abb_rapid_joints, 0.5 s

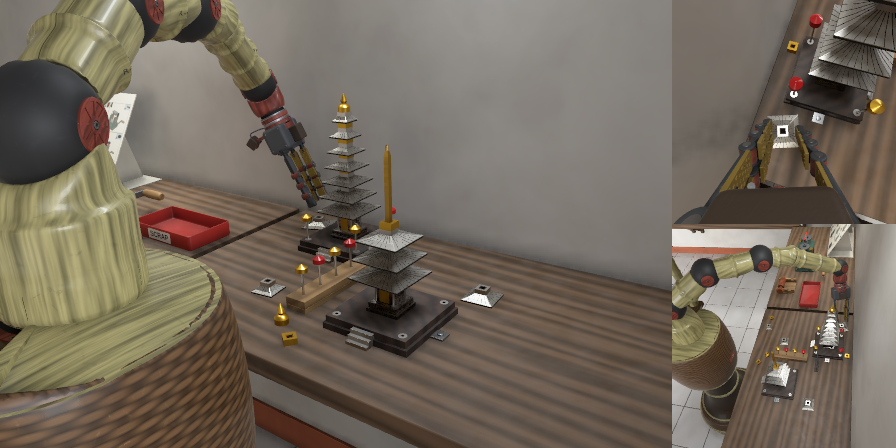R joints -29 61 20 39 -26 66 112, 773 292 74, 14 -38 -91, -94 -33 0, 35. Torso joints 253. Base. Camera -257 -604 514, 73 59 -35, 61 -79 -5
MoveAbsJ [-29.4,61.0,20.1,39.0,-26.0,66.0,112.3], vmax, fine, tool0;
g_MoveTo 35.2;
Set_torso [253.3];
Set_base [0.0,0.0,0.0];

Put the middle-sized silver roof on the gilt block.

MoveAbsJ [-29.2,61.2,20.5,39.1,-26.2,64.9,112.4], vmax, fine, tool0;
